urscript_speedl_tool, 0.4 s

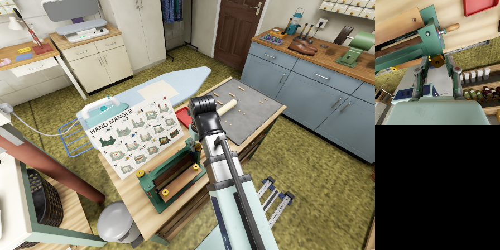R 46 563 355, 0 100 0, 91 0 41, 39. Base. Head 50 50. Camera 778, 0 77 64, 100 0 0

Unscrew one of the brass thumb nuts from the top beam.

speedl(in_tool([0.000, 0.000, 0.000, 0.00, 0.00, 2.25]), a=5)
rq_move(151)
set_base([0.000, 0.000, 0.000])
set_head([0.00, 0.00])
